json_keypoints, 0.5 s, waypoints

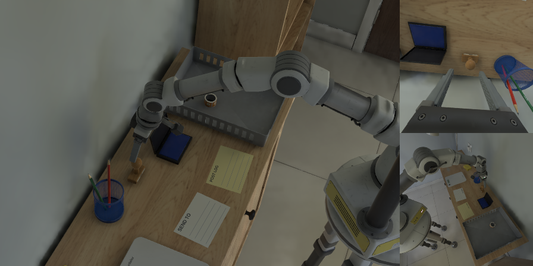R 403 571 914, 12 12 -98, -71 70 0, 62. Camera -642 965 2391, 55 -30 -78, -39 -92 9
{"arm": {"points": [388.4, 555.8, 1032.3, 432.6, 542.0, 914.2, 374.1, 599.4, 914.0]}}

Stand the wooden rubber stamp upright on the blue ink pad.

{"arm": {"points": [383.5, 564.5, 1029.0, 427.7, 550.9, 910.9, 369.2, 608.3, 910.9]}}
